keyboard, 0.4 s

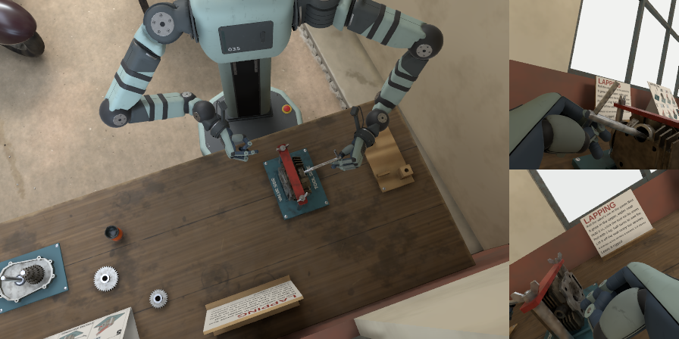R -26 1234 455, 97 17 -16, -16 1 -99, 0, tips 17 37 67, 15 40 104, 5 37 62, -8 34 55. L 202 1230 411, -90 31 -30, -17 39 91, 0, tips 12 -53 97, 18 -35 102, 3 -24 94, -9 -37 46. Base. Camera 1335, -2 95 31, 100 2 0

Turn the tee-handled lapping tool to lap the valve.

R> d1 w1 L> a9 f3 s3 k1 B 0 0 0.1
